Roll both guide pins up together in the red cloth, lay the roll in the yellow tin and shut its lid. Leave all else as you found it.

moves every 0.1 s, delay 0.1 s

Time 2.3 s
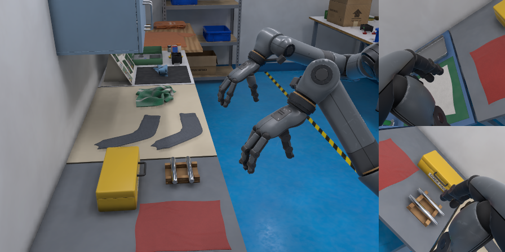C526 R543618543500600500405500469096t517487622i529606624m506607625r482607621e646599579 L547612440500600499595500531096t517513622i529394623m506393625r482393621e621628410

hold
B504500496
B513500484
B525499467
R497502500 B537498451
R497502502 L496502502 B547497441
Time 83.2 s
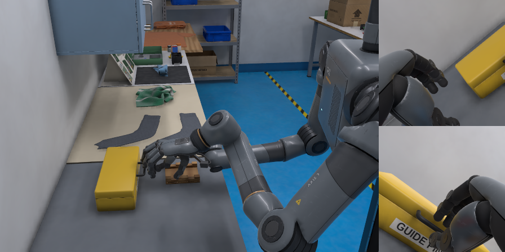C526 R466666517430572493429430493017t517530623i525564624m506565624r486564621e605645528 L483644476469595501595531498050t517487623i527420625m506420624r484420621e549629391

R526465502501500492500t500484500i501514500m500514500r499513500
R527465501501499492500r499510500 L500500499
R526468501501499492500
R520476500500500494500
R512484500500500496500e502490518
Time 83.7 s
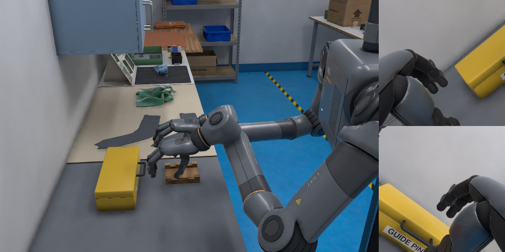C526 R482648519442581494419442491059t517509623i527584624m506585624r484584621e614638550 L483644476469595501595531498050t517487623i527420625m506420624r484420621e549629391

R505492501 L500501500
hold
R500500500
hold
hold
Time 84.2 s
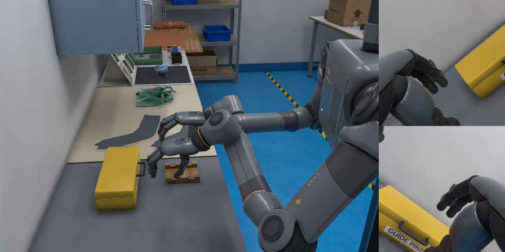C526 R486644519445583494417445492060t517508623i527584624m506585624r484585621e615635555 L483644476469595501595531498050t517487623i527420625m506420624r484420621e549629391

hold
hold
hold
hold
hold
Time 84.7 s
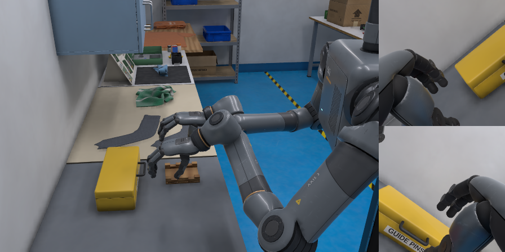C526 R486644519445583494417445492060t517508623i527584624m506585624r484585621e615635555 L483644476469595501595531498050t517487623i527420625m506420624r484420621e549629391

done
